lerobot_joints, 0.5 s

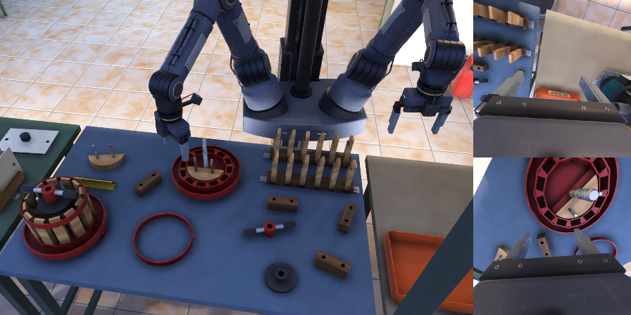R joints -1 18 -34 92 -7 62 20, 412 -435 135, 0 1 -100, 74 67 1, 84. L joints -16 14 -8 89 -18 81 12, 441 230 248, 0 0 -100, 0 100 0, 110. Torso joints 452. Base. Camera 1252 -246 931, -71 -1 -70, -1 100 0
{"right_j1.pos": -0.9, "right_j2.pos": 18.1, "right_j3.pos": -33.7, "right_j4.pos": 92.5, "right_j5.pos": -7.5, "right_j6.pos": 62.2, "right_j7.pos": 20.4, "right_grip.pos": 76, "left_j1.pos": -15.9, "left_j2.pos": 13.7, "left_j3.pos": -7.7, "left_j4.pos": 88.6, "left_j5.pos": -18.3, "left_j6.pos": 81.3, "left_j7.pos": 11.7, "left_grip.pos": 100, "t1.pos": 451.8, "forward.pos": 0.0, "left.pos": 0.0, "turn_left.pos": 0.0}

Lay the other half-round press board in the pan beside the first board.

{"right_j1.pos": 6.9, "right_j2.pos": 23.0, "right_j3.pos": -42.4, "right_j4.pos": 84.1, "right_j5.pos": 1.7, "right_j6.pos": 64.2, "right_j7.pos": 45.3, "right_grip.pos": 76, "left_j1.pos": -15.9, "left_j2.pos": 13.7, "left_j3.pos": -7.7, "left_j4.pos": 88.6, "left_j5.pos": -18.3, "left_j6.pos": 81.3, "left_j7.pos": 11.7, "left_grip.pos": 100, "t1.pos": 451.8, "forward.pos": 0.0, "left.pos": 0.0, "turn_left.pos": 0.0}
